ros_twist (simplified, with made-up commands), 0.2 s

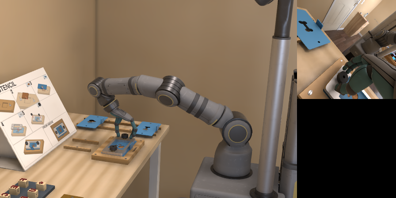R 486 -67 896, 0 0 -100, -99 -11 0, 37, tips 13 14 105, 20 64 105, 6 64 106. Base. Camera -50 1587 1549, 25 -93 -28, -96 -27 4

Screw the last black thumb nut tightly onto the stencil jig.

twist: {linear: {x: -0.001, y: -0.002, z: 0.033}, angular: {x: 0.01, y: 0.00, z: 1.01}}
gripper: {position: 0.037}
thumb: {thumb_x: 0.000, thumb_y: 0.000, thumb_z: 0.000}
index: {index_x: 0.000, index_y: 0.000, index_z: 0.000}
middle: {middle_x: 0.000, middle_y: 0.000, middle_z: 0.000}
cmd_vel: {linear: {x: 0.000, y: 0.000}, angular: {z: 0.00}}
